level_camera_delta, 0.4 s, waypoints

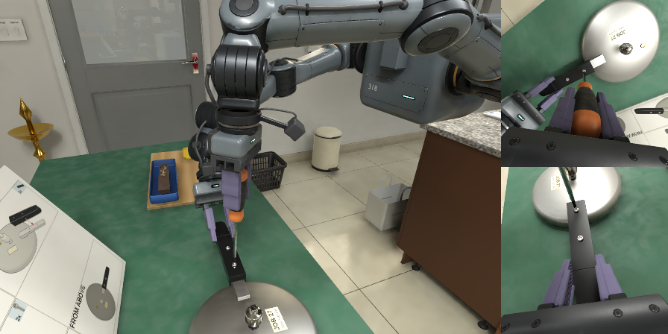R -63 445 540, 21 71 -67, -95 0 -30, 33. L -25 285 447, -4 100 -2, -36 -3 -93, 30. Base. Camera 499, 0 45 89, 100 0 0

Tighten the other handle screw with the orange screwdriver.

R499499499500500500468 L499500501505400502471 B500500500
